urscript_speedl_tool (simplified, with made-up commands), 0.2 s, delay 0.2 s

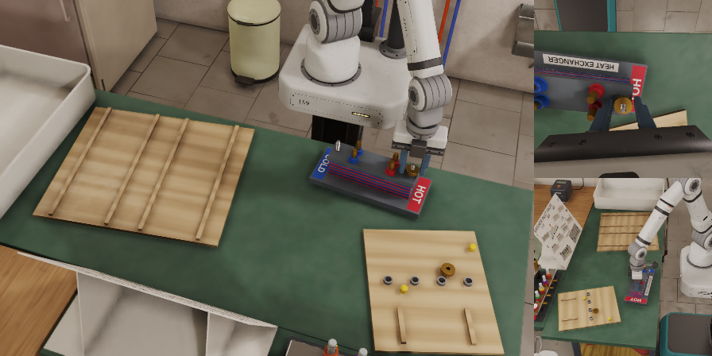R 329 1061 1006, 1 100 -1, 97 -1 -23, 35. Base. Camera 1156, 0 74 68, 100 0 0

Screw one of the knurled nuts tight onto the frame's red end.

speedl(in_tool([0.000, 0.001, 0.003, 0.00, 0.00, 0.00]), a=5)
rq_move(226)
set_base([0.000, 0.000, 0.00])
